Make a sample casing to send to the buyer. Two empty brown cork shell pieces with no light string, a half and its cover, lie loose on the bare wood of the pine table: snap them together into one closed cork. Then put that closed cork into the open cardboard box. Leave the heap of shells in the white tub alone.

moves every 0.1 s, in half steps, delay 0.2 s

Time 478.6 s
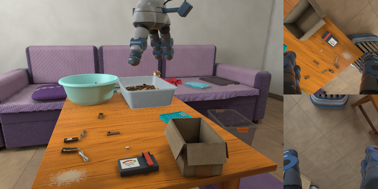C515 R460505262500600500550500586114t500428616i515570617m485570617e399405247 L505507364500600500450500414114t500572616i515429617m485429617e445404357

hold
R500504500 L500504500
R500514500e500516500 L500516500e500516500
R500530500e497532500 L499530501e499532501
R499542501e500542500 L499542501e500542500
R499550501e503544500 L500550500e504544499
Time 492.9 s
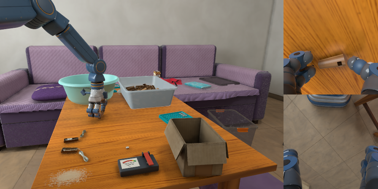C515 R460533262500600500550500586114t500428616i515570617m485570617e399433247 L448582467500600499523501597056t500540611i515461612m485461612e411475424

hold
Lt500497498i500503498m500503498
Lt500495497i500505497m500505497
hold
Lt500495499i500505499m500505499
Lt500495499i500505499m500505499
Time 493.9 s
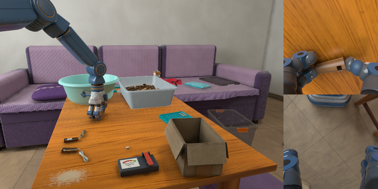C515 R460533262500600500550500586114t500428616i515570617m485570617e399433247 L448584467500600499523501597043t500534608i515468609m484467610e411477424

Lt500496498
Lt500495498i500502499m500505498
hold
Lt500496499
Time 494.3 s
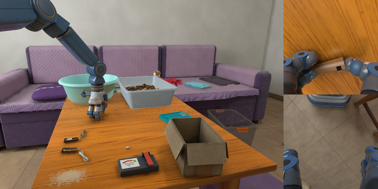C515 R460533262500600500550500586114t500428616i515570617m485570617e399433247 L448584467500600499523501597042t500533608i515470609m484466609e411477424

Lm501505499
Li500501500
L500498500
L500490500
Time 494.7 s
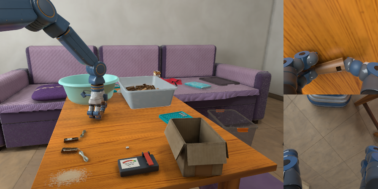C515 R460533262500600500550500586114t500428616i515570617m485570617e399433247 L448584467500600499523501597041t500532607i515471608m484466609e411477424

L500478500
L500460500500498500500
L504446496500494500500m502506498
L522432480500478500500
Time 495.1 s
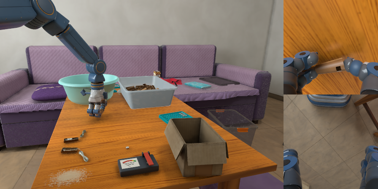C515 R460533262500600500550500586114t500428616i515570617m485570617e399433247 L448581467500600499523501597040t500532607i515472608m484466610e411475424

L542430463499458499500
L559448448500440497500
L567470440500430497500
L571482438497426497500
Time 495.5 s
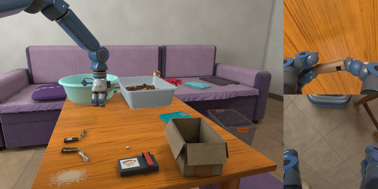C515 R460533262500600500550500586114t500428616i515570617m485570617e399433247 L454567462501600500500500600040t500532607i515472608m485466609e413463420

L571486438497424497500
L573488437497424497500
L571488436497426497500
L573486437497426497500
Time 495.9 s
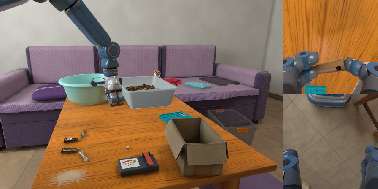C515 R460533262500600500550500586114t500428616i515570617m485570617e399433247 L470563448503600500446502584040t500532607i515472608m485466609e424456412

L573486437496424496500
L571488436496424496500e541494464
L570488437496426496500
L571488438496426496500
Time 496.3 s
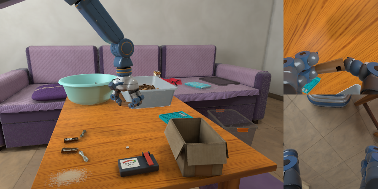C515 R460533262500600500550500586114t500428616i515570617m485570617e399433247 L486560433506600500409506541040t500532607i515472608m485466609e435453403

L573488437494424497500
L573488437493424496500
L571488436493426496500
L571486436493426496500
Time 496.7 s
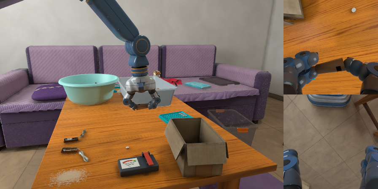C515 R460533262500600500550500586114t500428616i515570617m485570617e399433247 L502558419508600500401508485040t500532607i515472608m485466609e444453393

L573486437493426496500
L571488438493426496500
L571488438491424494500
L571488436491424494500
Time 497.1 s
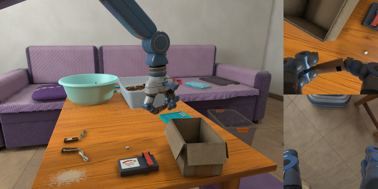C515 R460533262500600500550500586114t500428616i515570617m485570617e399433247 L516555407511599500421509440040t500532607i515472608m485466609e453455382

L570488437491426494500
L567488440490430496500
L563488444490436496500
L549490456493450496500
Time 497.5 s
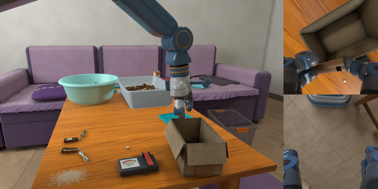C515 R460533262500600500550500586114t500428616i515570617m485570617e399433247 L532553393514599501467506406040t500532607i515472608m485466609e461460370

L532494470496464499500
L517496486497480500500
hold
hold
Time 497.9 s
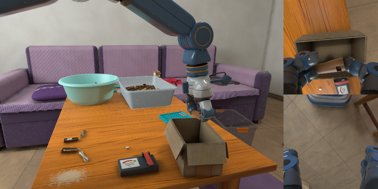C515 R460533262500600500550500586114t500428616i515570617m485570617e399433247 L543551383515599501507500400040t500532607i515472608m485466609e466467362

L499500501
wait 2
L499514504
L499532507
L499550507
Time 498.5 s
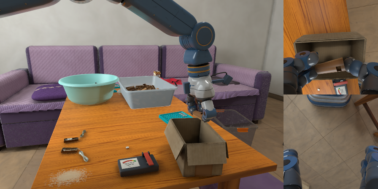C515 R460533262500600500550500586114t500428616i515570617m485570617e399433247 L543551383515599501508500400040t500532607i515472608m485466609e466467362

L499560504
L499566504
L499566501
L500566500
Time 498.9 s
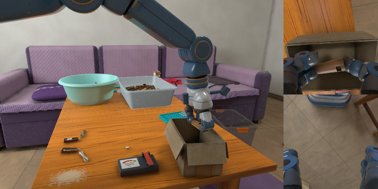C515 R460533262500600500550500586114t500428616i515570617m485570617e399433247 L543559384515599501508500400040t500532607i515472608m485466609e468474363

L500562500
L500550500
L500534500
L500524500
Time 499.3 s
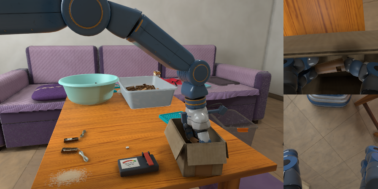C515 R460533262500600500550500586114t500428616i515570617m485570617e399433247 L543575384515599501508500400040t500532607i515472608m485466609e469485364

L500518500
L500510500
hold
hold
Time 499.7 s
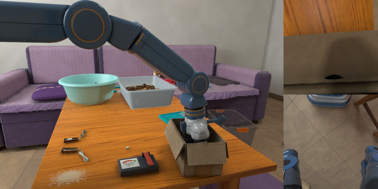C515 R460533262500600500550500586114t500428616i515570617m485570617e399433247 L543582384515599501508500400040t500532607i515472608m485466609e470491364

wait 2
L500500500500498500500t500498500m500504499
Lt500500499m500501500
Lt500501500i500499500m500499500
Lt500502500i500498500m500498501
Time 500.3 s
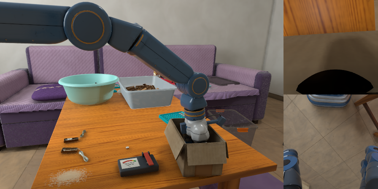C515 R460533262500600500550500586114t500428616i515570617m485570617e399433247 L543582384515599501509500400041t500532608i515472608m485466609e470492364

Lt500502500i500497500m500497501
Lt500503501i500496500m500497502
Lt500504501i500496501m500496502
Li500495502m500498501
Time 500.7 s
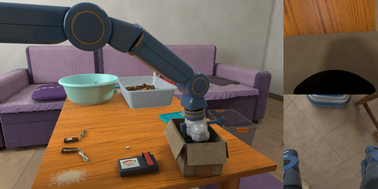C515 R460533262500600500550500586114t500428616i515570617m485570617e399433247 L543582384515599501509500400044t500534608i515470608m484464610e470492364

Li500496503m501500500
Lt500501501
L499494501i500498501
L499482501
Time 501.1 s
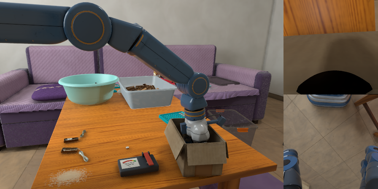C515 R460533262500600500550500586114t500428616i515570617m485570617e399433247 L543582384515599501509500400050t500537609i515467609m484462612e470492364

L500470500i500499500
L499462499
L500446500i500499500
L500428500
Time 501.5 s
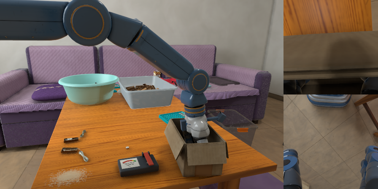C515 R460533262500600500550500586114t500428616i515570617m485570617e399433247 L543579384515599501509500400052t500538609i515464611m485462611e470488364

L500414500
L500408500
L499408501
L497412500
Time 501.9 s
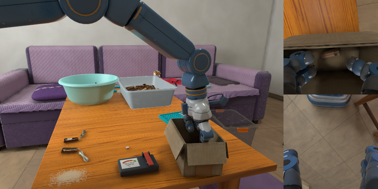C515 R460533262500600500550500586114t500428616i515570617m485570617e399433247 L543564384516599501509500400052t500538609i515463611m485462611e468476363

L500424500
L500444500
L500466500
hold
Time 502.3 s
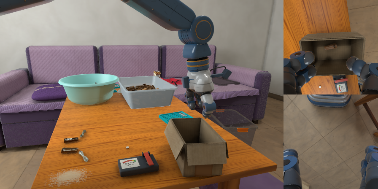C515 R460533262500600500550500586114t500428616i515570617m485570617e399433247 L543545384516599501509500400052t500538609i515463611m485462611e465464362

hold
L499500501
hold
hold
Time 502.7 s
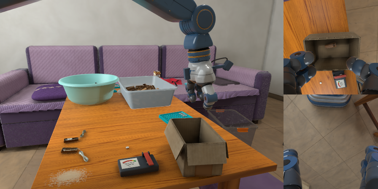C515 R460533262500600500550500586114t500428616i515570617m485570617e399433247 L543541384515599501509500400052t500538609i515463611m485462611e464463362

hold
hold
hold
hold
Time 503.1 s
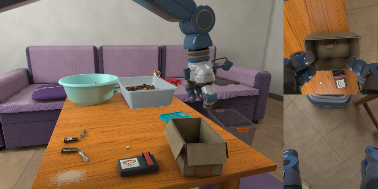C515 R460533262500600500550500586114t500428616i515570617m485570617e399433247 L543541384515599501509500400052t500538609i515463611m485462611e464462362

hold
hold
hold
hold
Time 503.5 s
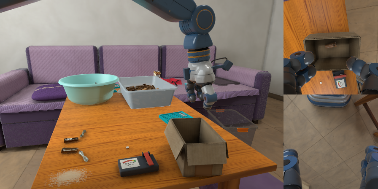C515 R460533262500600500550500586114t500428616i515570617m485570617e399433247 L543541384515599501509500400052t500538609i515463611m485462611e464462362

done
